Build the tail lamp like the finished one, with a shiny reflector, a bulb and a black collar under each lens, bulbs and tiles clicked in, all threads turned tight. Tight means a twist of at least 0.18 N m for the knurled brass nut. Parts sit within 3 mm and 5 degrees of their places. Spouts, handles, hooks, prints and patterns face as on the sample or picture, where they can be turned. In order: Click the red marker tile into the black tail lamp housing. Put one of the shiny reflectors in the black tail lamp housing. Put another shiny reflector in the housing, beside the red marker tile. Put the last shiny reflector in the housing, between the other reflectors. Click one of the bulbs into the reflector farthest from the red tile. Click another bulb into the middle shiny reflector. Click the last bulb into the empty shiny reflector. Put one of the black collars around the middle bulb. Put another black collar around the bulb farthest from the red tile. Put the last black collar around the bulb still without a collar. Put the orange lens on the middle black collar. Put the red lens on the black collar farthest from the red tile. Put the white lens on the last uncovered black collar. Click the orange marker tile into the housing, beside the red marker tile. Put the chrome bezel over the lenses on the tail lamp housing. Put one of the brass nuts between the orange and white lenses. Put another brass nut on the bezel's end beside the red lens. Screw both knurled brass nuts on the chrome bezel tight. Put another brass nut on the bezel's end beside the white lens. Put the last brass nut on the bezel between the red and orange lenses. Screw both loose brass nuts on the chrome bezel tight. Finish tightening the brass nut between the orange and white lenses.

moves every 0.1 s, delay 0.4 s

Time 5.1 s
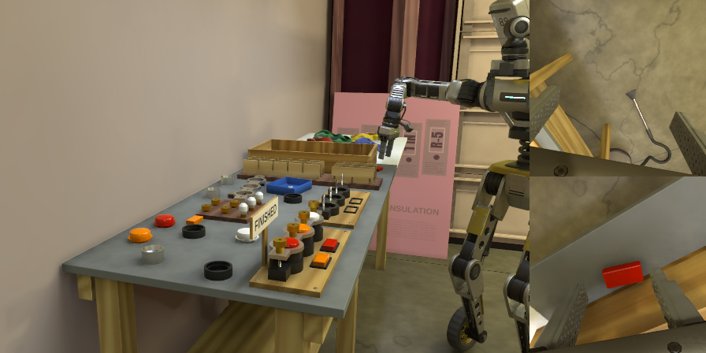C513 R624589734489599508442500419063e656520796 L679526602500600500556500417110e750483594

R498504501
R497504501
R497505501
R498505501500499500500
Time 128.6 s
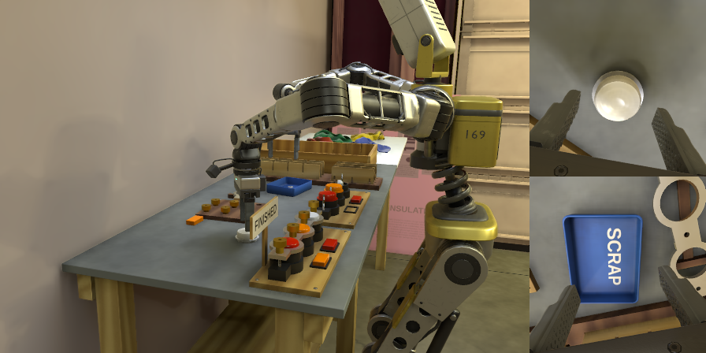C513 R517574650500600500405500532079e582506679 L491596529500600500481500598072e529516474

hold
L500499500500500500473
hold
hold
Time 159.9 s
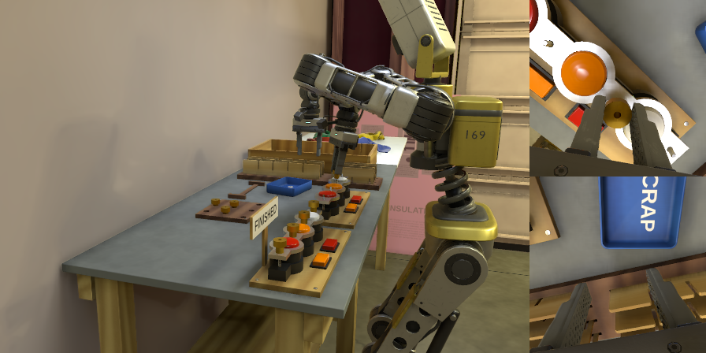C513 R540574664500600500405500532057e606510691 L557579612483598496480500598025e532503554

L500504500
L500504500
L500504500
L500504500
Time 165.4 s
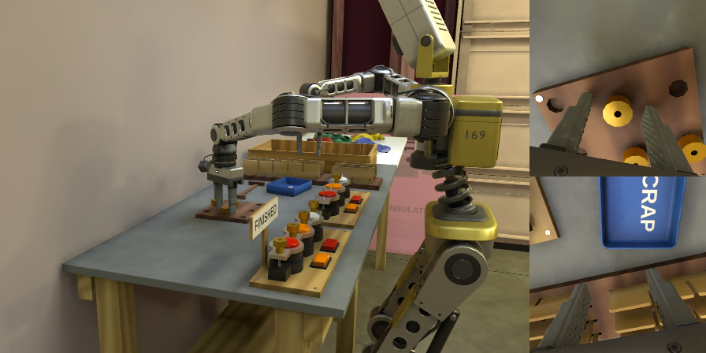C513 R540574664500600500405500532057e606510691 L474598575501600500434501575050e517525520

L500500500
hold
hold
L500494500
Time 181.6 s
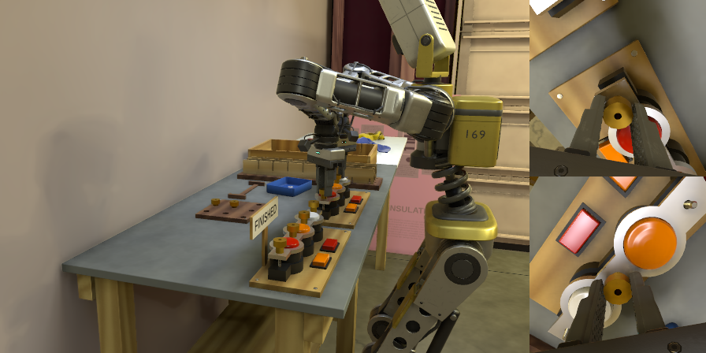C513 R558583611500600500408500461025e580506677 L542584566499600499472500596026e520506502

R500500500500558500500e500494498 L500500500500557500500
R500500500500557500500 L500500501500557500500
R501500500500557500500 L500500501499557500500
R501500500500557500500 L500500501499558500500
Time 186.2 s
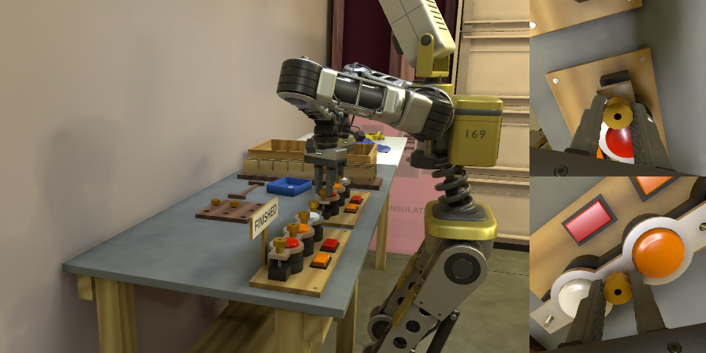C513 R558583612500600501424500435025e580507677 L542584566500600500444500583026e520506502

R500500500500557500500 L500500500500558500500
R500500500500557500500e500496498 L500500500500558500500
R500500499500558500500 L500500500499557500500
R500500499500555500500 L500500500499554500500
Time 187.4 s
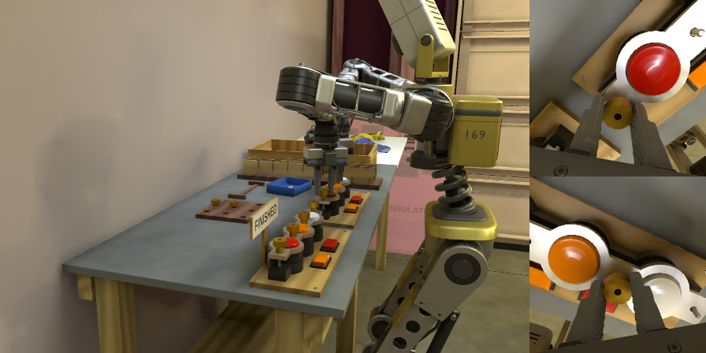C513 R557583612500600500477500597025e579503675 L542584566500600500599500511026e519509501

R500500499500556500500e500495498 L500500500499555500500
R500500499500557500500 L500500500500557499500
R500500499500557500500 L500500500500557499500
R500501499500557500500e499495497 L500500500499557499500
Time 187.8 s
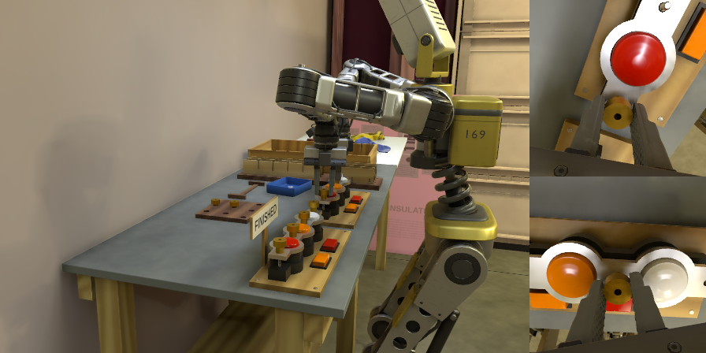C513 R557583612500600500523500597025e580503675 L542584566499600500594500466026e519510501

R500501499500557500500 L500500500499557500500
R500501499500553500500 L500500500499554500500
R500501499500534500500 L500500500499534499500
R500500499500513500500 L500500500499513499500
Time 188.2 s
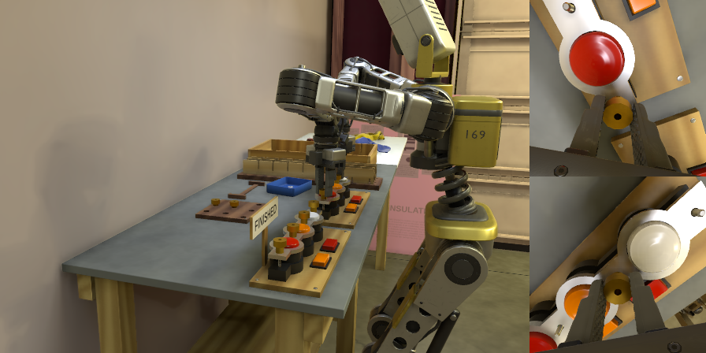C513 R558583612500600500592500539025e580501675 L542584566499600500528500404026e519511500

Le500496502
L500499500500500500500
hold
hold
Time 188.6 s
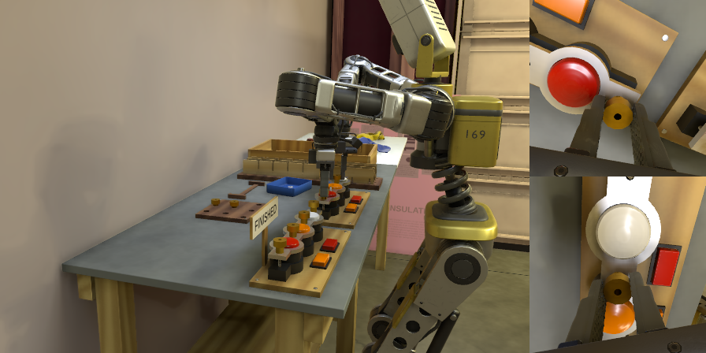C513 R558583612500600500600500499025e580501674 L542584566500600500487500401026e519512500

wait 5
R500500499500476500510 L500498500500477500510
R500500499500453500500 L500498500500453500508
R500501499500443500500e499502500 L500499500500443500500e501496502
R500501500500443500500 L500500500500443500500
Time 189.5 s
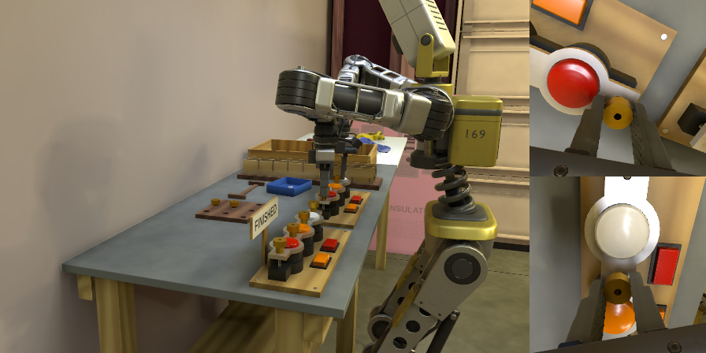C513 R558583612500600500600500499025e580500674 L542584566500600500487500401026e519511500

R500500500500443500500 L500500500500443500500
R500500500500445500500 L500500500500446500500
R500500500500458500500 L500500500500458500500
R500500500500473500500e500499500 L500500500500472500500e501496501
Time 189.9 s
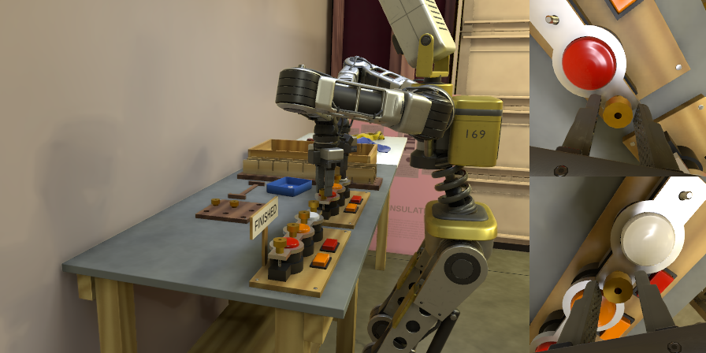C513 R558584611500600500567500574035e579502675 L542583566500600500566500425034e519510501

R500500500500480501500 L500500500500480500500
R500500500500481501500 L500500500500482501500
R500500500500481500500 L501500500500481500500
R500500500500479500500 L501500500500479500500
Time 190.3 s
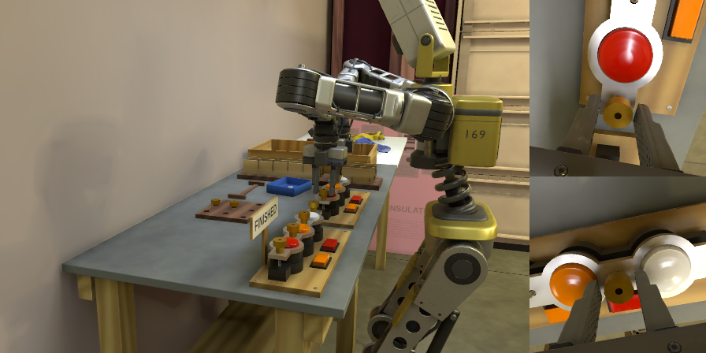C513 R557583611500600500518500598035e579503675 L542583566500600500596500471034e519510501

R500500500500466500500 L500500500500466500500
R500500500500452500500e500501500 L500501500500452500500
R500500500500445500500 L500501500500445500500
R500500500500443500500 L500500500500443500500e501495502
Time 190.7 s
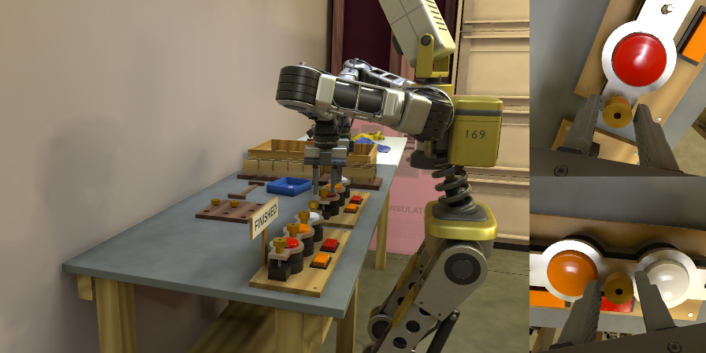C513 R558584611500600500486500599035e579504675 L542583566500600500600500502034e519509501

R500500501500443500500 L500499500500443500500
R500500501500443500500 L500500500500443501500
R500500500500443500500e500501500 L500500500500443501500e501496502
R500500499500443500500 L500500500500443500500
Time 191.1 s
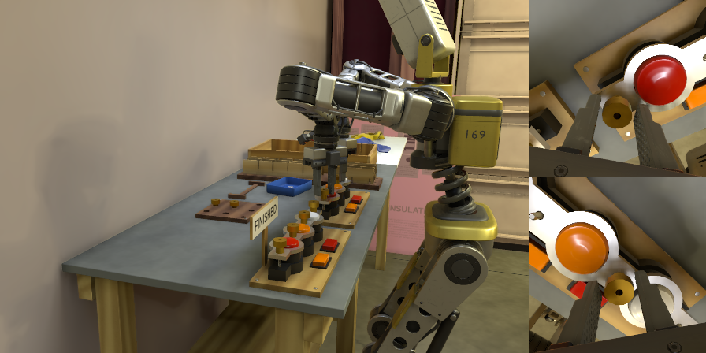C513 R558583611500600500426500567035e579505676 L542584566500600500575500566034e519508501

R500499500500443500500 L500500500500442500500
R500500500500443500500e500502501 L500500500500442500500e501496501
R500500500500443500500 L500500500500443500500
R500500500500450500484 L500500500500451500485
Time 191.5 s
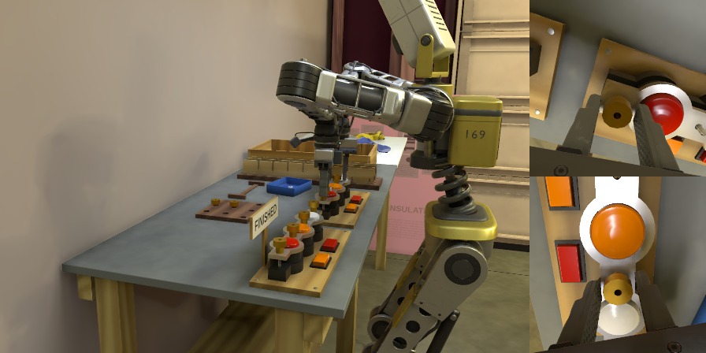C513 R558584611500600500401500490035e580506676 L542583566500600500502500600034e520507502

R500500500500489500500 L500500500500489500500
R499500499500531500500e499497499 L500500500500531500500e500500500
R500500499500553500500 L500500500500553500500
R500500499500555500500 L500500500500555500500
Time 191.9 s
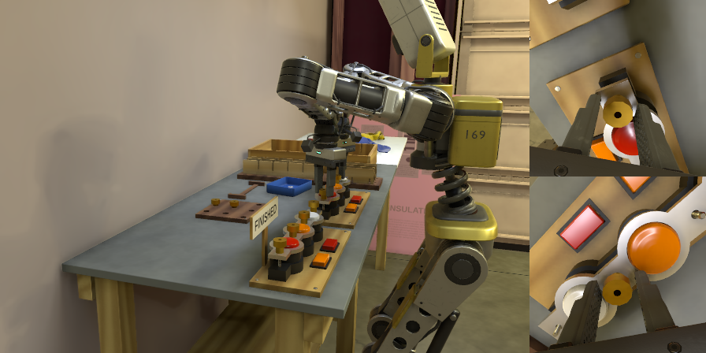C513 R558583612500600500438500421025e580507677 L542583566500600500429500571026e520506502

R500500499500543500500e500496500 L500500500500542500504
R500500499500528500500 L500500500500528500500
R500500499500521500500 L500500500500520500500
R500500499500519500500 L500500501500519500500
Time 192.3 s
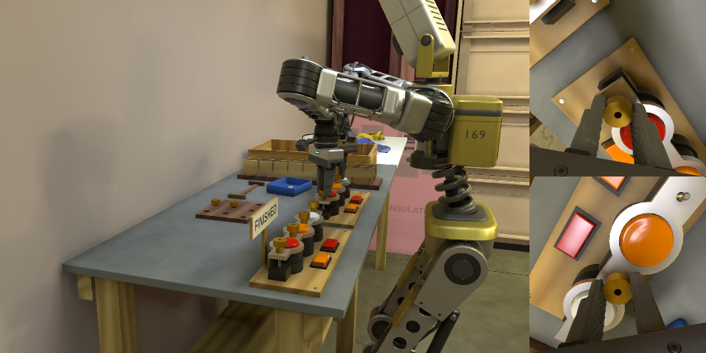C513 R558583612500600500405500469025e580507677 L542584566500600500481500598026e520507502

R500500499500519500500 L500500501500519500500
R500500499500521500500 L500500501500521500500
R500500499500534500500e500497498 L500500501500534500500e499499501
R500501499500549500500 L500500501499548499500
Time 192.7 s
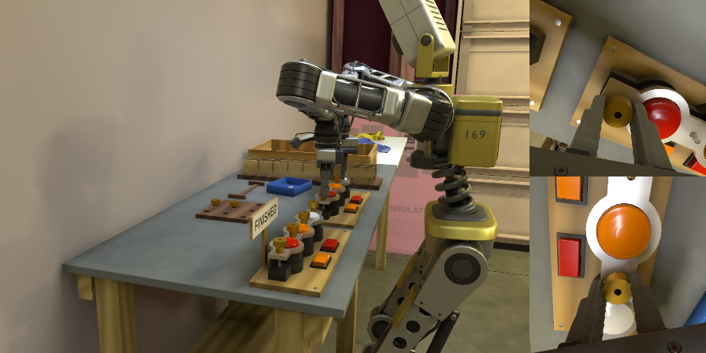C513 R558583612500600500400500505025e580506676 L542584566499600500517500599026e519508501

R500501499500556500500 L500500501499556499500
R500501499500555500500e499496498 L500500501500555500500
R500501499500542500500 L500500501500542500500
R500501499500528500500 L500500501500527500500
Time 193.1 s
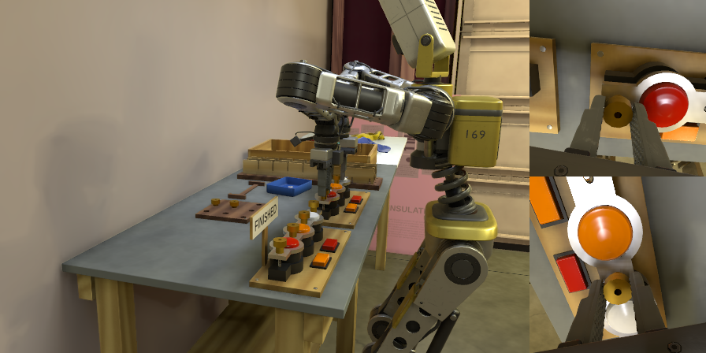C513 R557583612500600500414500552025e580505676 L542584566500600500561501579026e519508501

R500501499500521500500 L500500501500520500500e500498501
R500501499500519500500 L500499501500519500500
R500501499500519500500 L500499501500519500500
R500501499500521500500 L500499501500521500500
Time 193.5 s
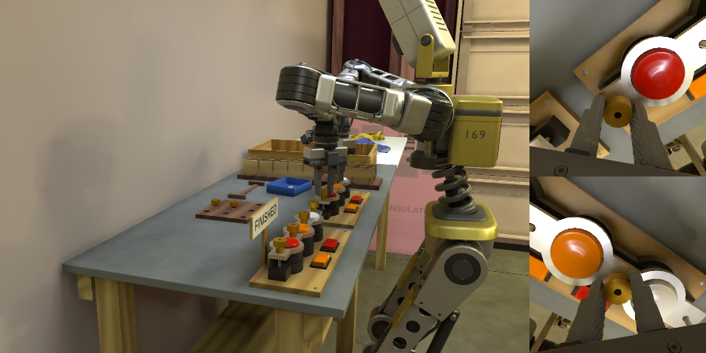C513 R557583612500600500461500592025e580504676 L542584566500600499596501528026e519509501

R500501499500534500500e499496498 L500499501500534500500
R500501499500549500500 L500499501500549499500
R500501499500556500500 L500499501500556499500e500501500
R500501499500557500500 L501499501500557499500
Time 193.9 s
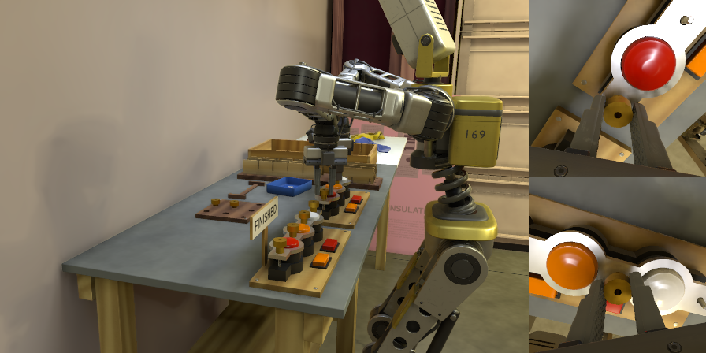C513 R557583612500600500495500600025e580504676 L542584566499600499600501494026e519509501

R500501499500557500500e499495498 L501499501500557499500
R500501499500555500500 L501499501500555499500
R500501499500542500500 L501499501500542499500
R500501499500528500500 L501499501499527499500
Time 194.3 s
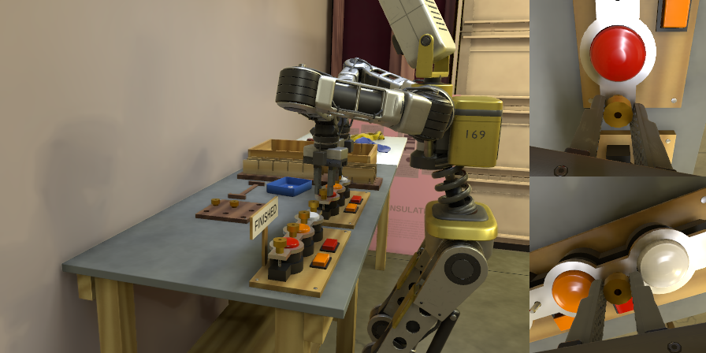C513 R557583612500600500568500573025e580503675 L542584566499600500564500424026e519510501

R500501499500521500500 L501499501499520499500
R500501499500520500500 L501499501500519499500e501497502
R500501499500519500500 L501499501500519499500
R500501499500518500500e499496497 L501499500500518499500
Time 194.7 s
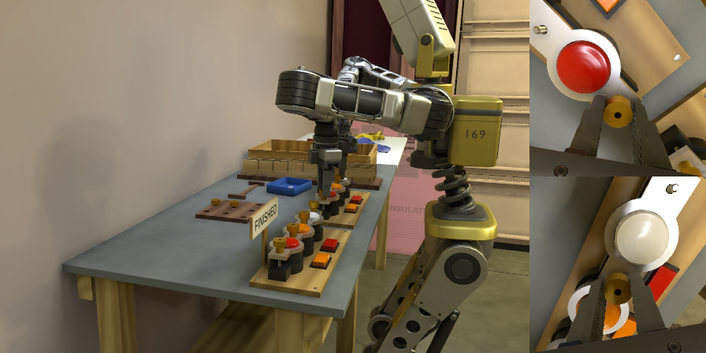C513 R558583612500600500595500530025e580502675 L542584566499600500518500402026e519511500

R500501499500511500500 L501499500500511499500
R500501499500504500500
hold
hold
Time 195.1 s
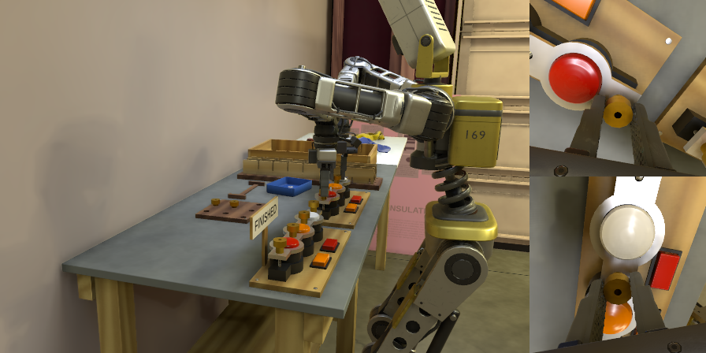C513 R558584612500600500600500500025e580501674 L542584566499600500488500401026e519511500

R500500500
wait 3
R500500499500477500510 L501499500500477500510
R500501499500453500500 L501499500500454500508
R500501499500443500500 L501499500500443500500
R500500500500443500500e500502500 L500500500500442500500e501496502
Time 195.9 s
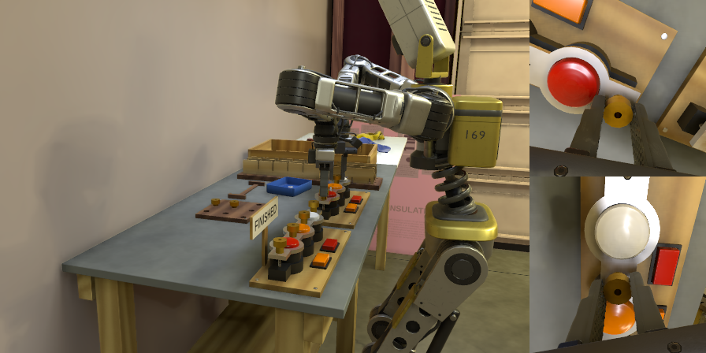C513 R558584612500600500600500499025e580500674 L542584566500600500487500401026e519511500

R500500500500443500500 L500501500500443500500
R500500500500443500500 L500500500500443500500
R500500500500443500500e500503502 L500500500500443500500
R500500500500443500500 L500500500500443500500
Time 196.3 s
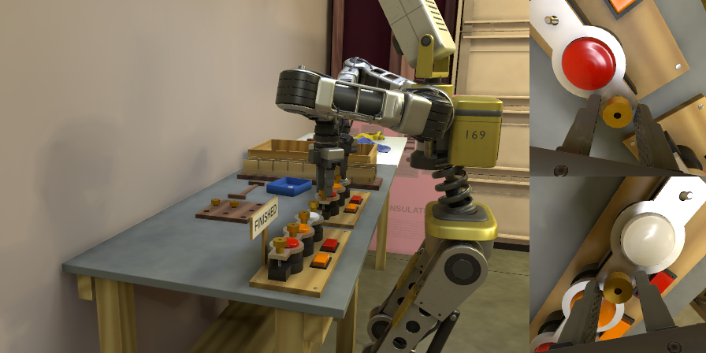C513 R557584611500600500574500567035e579502675 L542583566500600499558500419034e519510501

R500500500500443500500 L500500500500443501500e500495500
R500500500500443500500 L500500500500443501500
R500500500500443500500e500502501 L500500500500443500500
R500500500500443500500 L500500500500443500500
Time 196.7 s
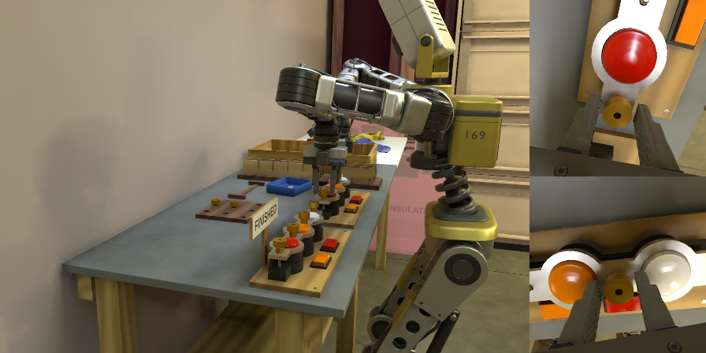C513 R558584611500600500489500599035e579504675 L542583566500600499600500499034e519510501

R500500500500443500500 L500500500500443501500e501494502
R500500500500443500500 L500500500500443501500
R500500500500443500500e500502501 L500500500500443500500
R500500500500443500500 L500500500501442500500
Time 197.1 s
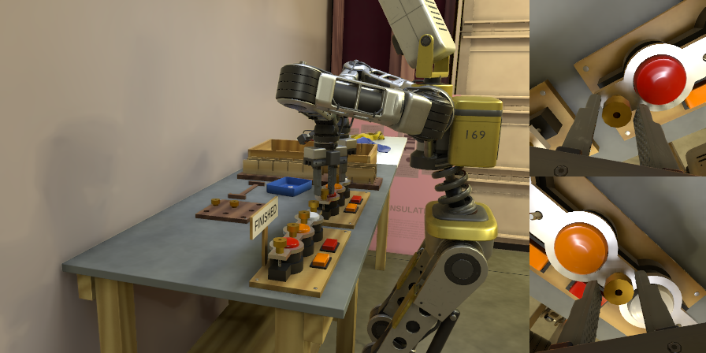C513 R558584611500600501426500567035e579505676 L542583566500600499575500566034e519509501

R500500500500443500500e501500501 L500500500500443501500
R500500500500443500500 L500500500500443501500e501495502
R500500500500443500500 L500500500500443500500
R500500500500450500484 L500500500500450500485
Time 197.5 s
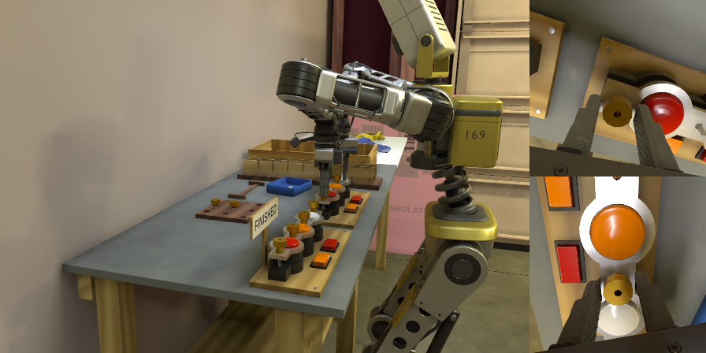C513 R557584611500600500402500479035e579507676 L542583566500600500490500600034e520507501

R500500500500489499500 L500500500500489500500
R500500499500531500500e500497499 L500500500500532500500e500500500
R500500499500553500500 L500500500500553499500
R500500499500558500500 L500500500500557499500
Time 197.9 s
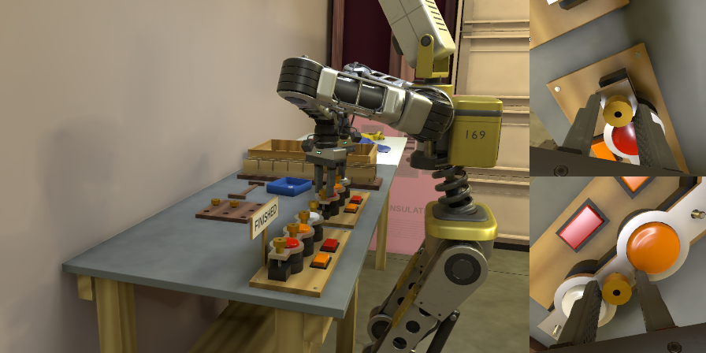C513 R558584612500600501438500421025e580507677 L542583566500600499429500570032e520505502

R500500499500558500500e500496499 L500500500500557500500e499502500
R500500499500557500500 L500500500500557500504
R500500499500557500500 L500500501500557500500
R500500499500557500500e500496500 L500500501500557500500
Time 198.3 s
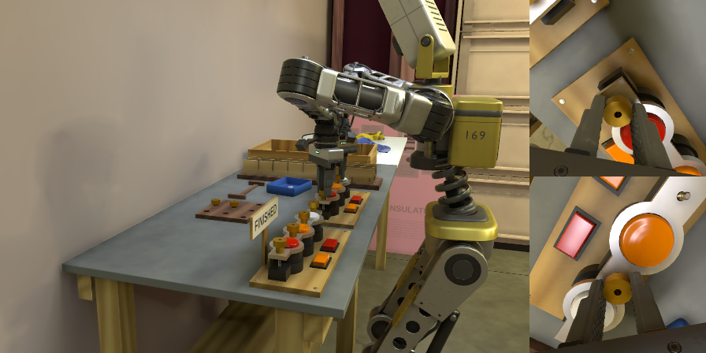C513 R558584612500600500404500471025e580507676 L542583566500600500482500598026e520507501

R500500499500557500500 L500500501500558500500
R500500499500558500500 L500500501499558500500
R500500499500558500500e500496498 L500500501499557500500e499500502
R500500499500557500500 L500500501500557500500
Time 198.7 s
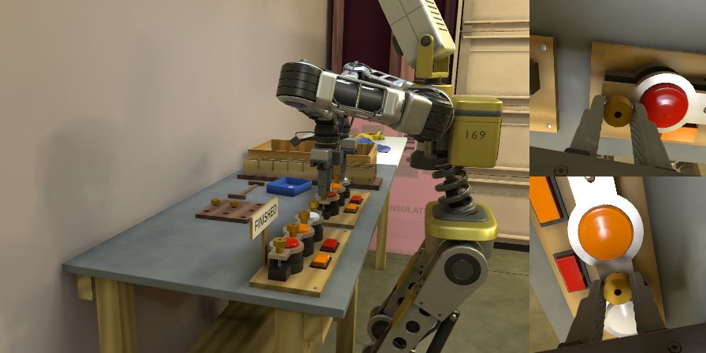C513 R558584612500600500414500552025e580506676 L542584566500600500561500579026e519508501

R500500499500557500500 L500500501500557499500
R500501499500557500500e499496498 L500500501500557499500
R500501499500558500500 L500500501500557499500
R500501499500558500500 L501499501500557499500e500500501
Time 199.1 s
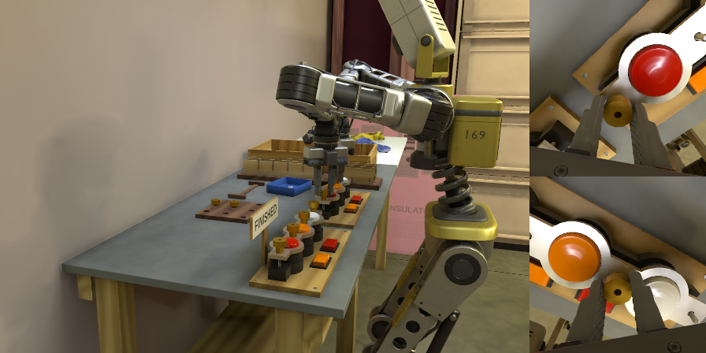C513 R558584612500600500481500598025e580504676 L542584566499600499600501507026e519509501

R500501499500557500500 L501499501500557499500
R500501499500557500500e499495497 L501499501500558499500
R500501499500557500500 L501499501499558499500
R500501499500554500500 L501499501499554499500
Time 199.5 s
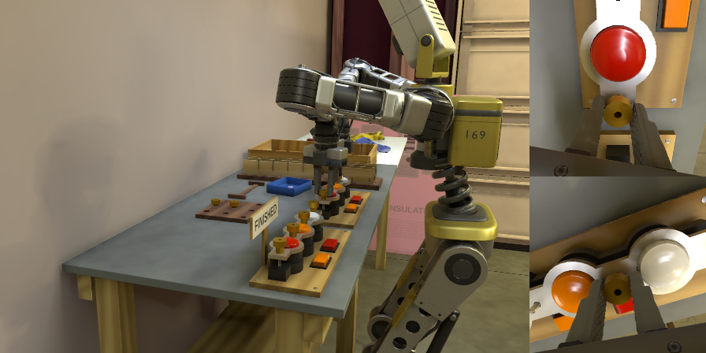C513 R558584612500600500561500580025e580503675 L542584566499600499572500431026e519510501

R500500500500493500500 L500500500500493500500
hold
hold
hold
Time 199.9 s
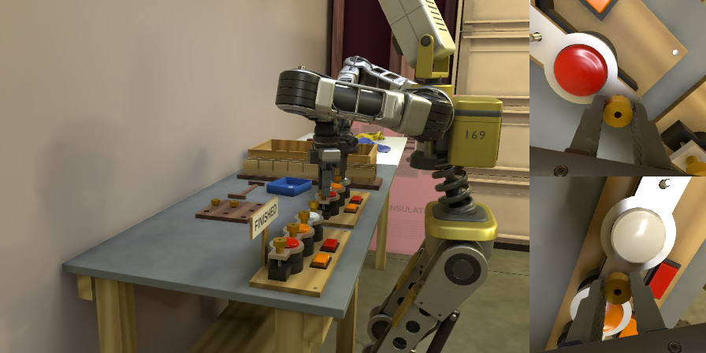C513 R558584611500600500599500513026e580501674 L542584566499600500499500400026e519512500

hold
L500500500500521500500e501496501
L500500500500542500500
L500500500500551500500
L500500500500552500500
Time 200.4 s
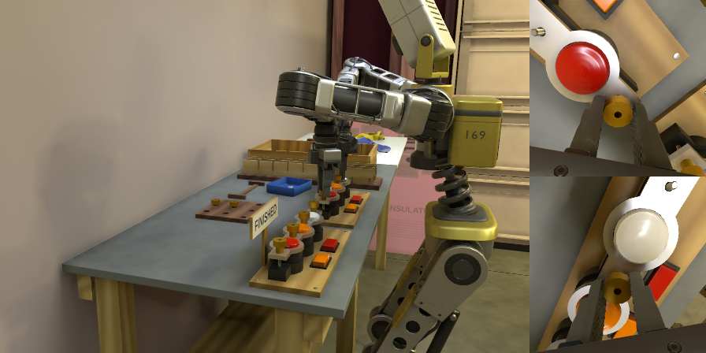C513 R558584611500600500593500537025e580502675 L542584566499600500524500403026e519512500

L500500500499552500500
L500500499499549500504e500499501
L500500499499539500500
R500500500 L500500500500496500500
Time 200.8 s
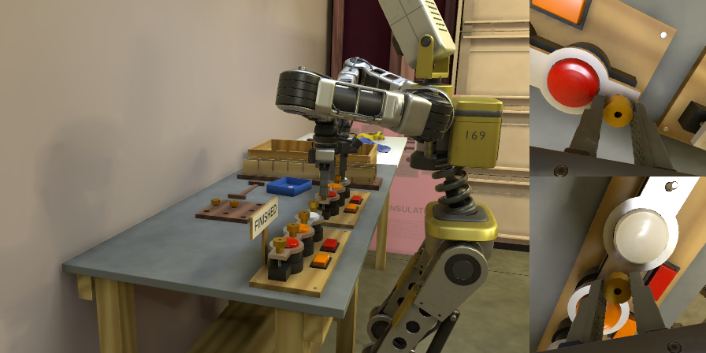C513 R558584611500600500593500537025e580502675 L542584566499600500467500405026e519512500

hold
hold
hold
hold
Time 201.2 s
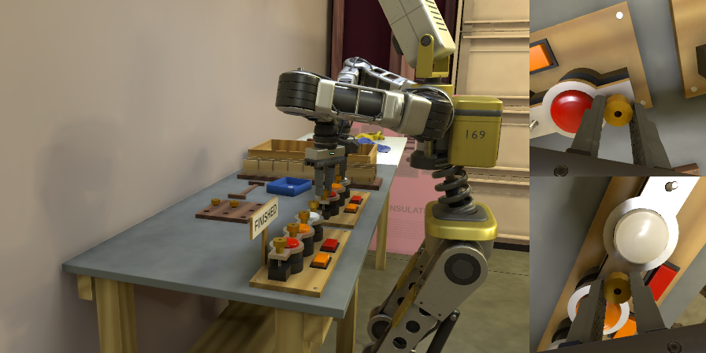C513 R558584611500600500593500537025e579502675 L542584566499600500422500438025e519512500

R500500500500500500510 L499500500500499500510
hold
hold
hold
R500500500500498500500 L501500500500499500500
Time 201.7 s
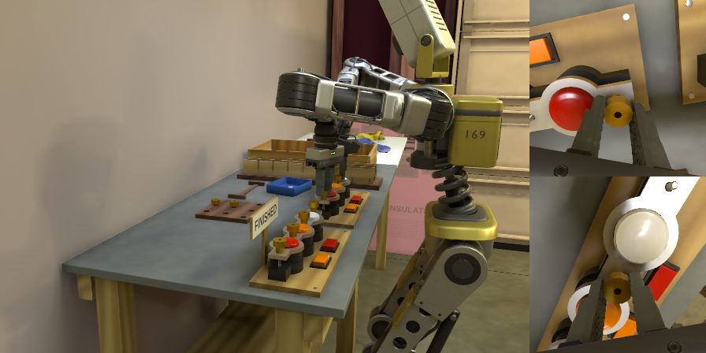C513 R558584611500600500593500537025e579502675 L542584566499600500432500427030e519512500

R500500500500481500500 L501500500500490500500
R500500500500459500500 L500500501500479500500
R500500500500447500500 L500500500500473500500
R500500500500445500500e501502502 L500500500500473500500
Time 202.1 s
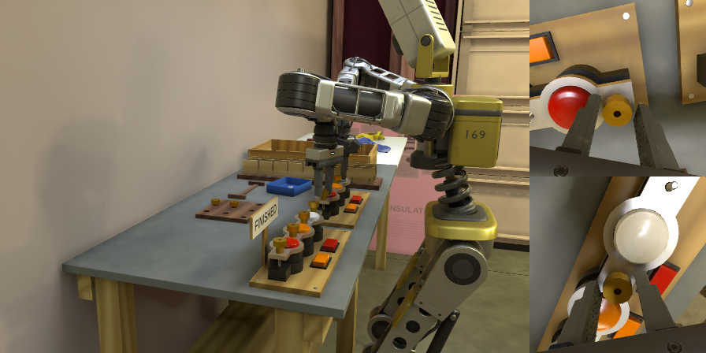C513 R558584611500600500593500538035e579502675 L542584566499600500432500426034e519512500

R500500500500462500500 L500500500500481500500
R500500500500484500500
hold
R500500500500500500485 L500500500500500500484
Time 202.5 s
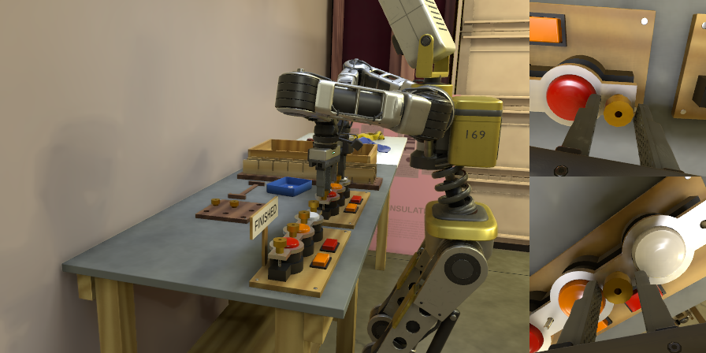C513 R558584612500600500548500588035e580504676 L542584566499600500462500408034e519512500

hold
hold
hold
R500500500500501500494 L500500500501501500500
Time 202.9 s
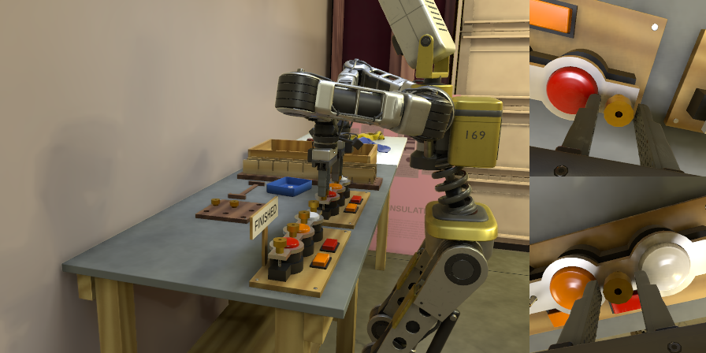C513 R558584612500600500535500594025e580504675 L542584566499600500468499405026e519512500

R500500500500512500500 L500500500501513500504
R500500500500527500500 L500500500500528500500
R500500500500537500500 L500500500500537500500e500500499
R500500500500541500500 L500500500500539500500
R500500500500541500500e500495498 L500500500500539500500
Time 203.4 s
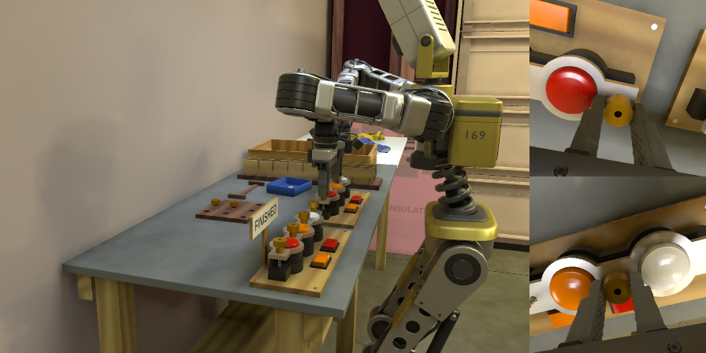C513 R558584612500600500541500591025e580504675 L542584566499600500463500407026e519513500

R500500500500539500500 L500500500499537500500
R500500500500527500500 L500500499499527500500
R500500500500513500500 L500500499500513500500
R500500500500503500504
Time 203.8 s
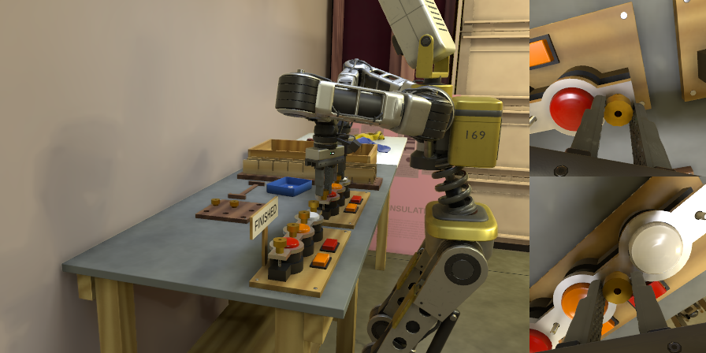C513 R558584612500600500581500558027e580503675 L542584567499600501420500439026e519513500

hold
hold
hold
L500500499499520501500
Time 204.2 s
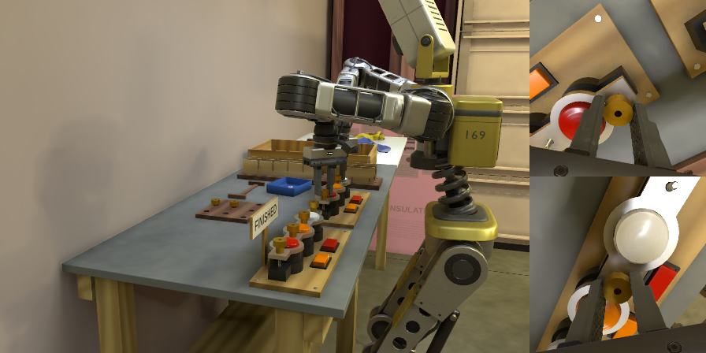C513 R558584611500600500593500536025e580503675 L542584566500600501408500460026e519513500

L500500499499536501500e500498501
L499500500500529500500
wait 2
L499500500500500501504
hold
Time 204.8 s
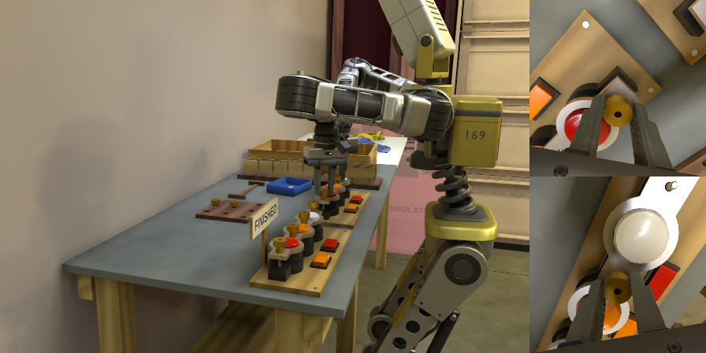C513 R558584611500600500593500536025e580503675 L542584566500600500400500493025e519513500

hold
R500500500500500500521 L499500500500499500522
hold
hold
hold
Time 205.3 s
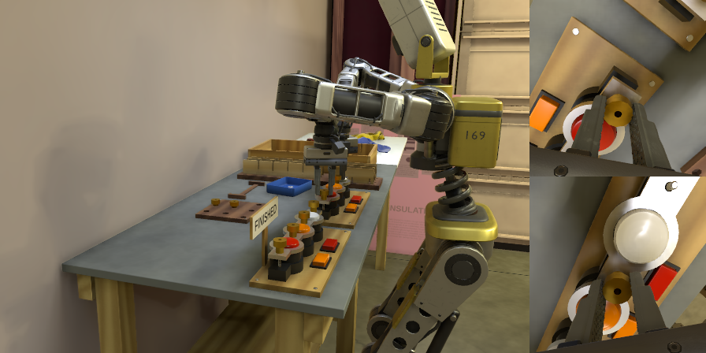C513 R558584611500600500593500537025e580503675 L542584566500600501400500495025e519513500

R500499500 L500499500
R500493500 L500494500
R499486503 L500485500
R493483515 L497471501
R485483529 L493462502500499500503
